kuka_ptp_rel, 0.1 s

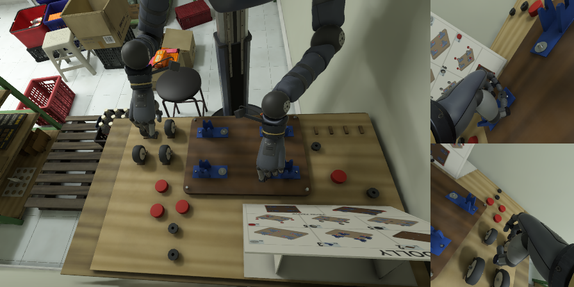R joints -21 22 25 135 22 -83 15, 362 -386 994, 1 0 -100, 95 -30 1, 22, tips 16 21 106, 17 73 108, 6 43 74, -10 40 66, -21 39 60. L joints 37 -2 -58 72 6 -63 21, 563 -89 895, 11 17 -98, -82 57 0, 10, tips 18 -29 107, 18 -63 108, 6 -45 64, -10 -42 58, -21 -41 52. Torso joints 841. Camera 801 -253 1548, -51 4 -86, 25 96 -11

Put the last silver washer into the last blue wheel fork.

R: GRIP(22.2)
L: PTP_REL {A1 -0.10, A2 -0.10, A3 -0.06, A4 -0.33, A5 -0.14, A6 0.30, A7 0.07}
L: GRIP(0.0)
